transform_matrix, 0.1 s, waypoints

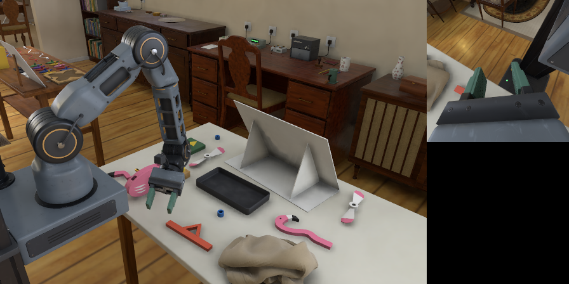R 247 -153 915, -75 -46 -47, -58 81 12, 50. Base. Camera -225 -827 1556, 63 62 -47, 70 -71 1
matrix: -0.322 -0.578 -0.750 0.247 -0.366 0.806 -0.465 -0.153 0.873 0.125 -0.471 0.915; gripper: 0.050
base: 0.000 0.000 0.000

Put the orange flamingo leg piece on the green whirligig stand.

matrix: -0.242 -0.800 -0.548 0.262 -0.468 0.591 -0.656 -0.143 0.850 0.098 -0.518 0.900
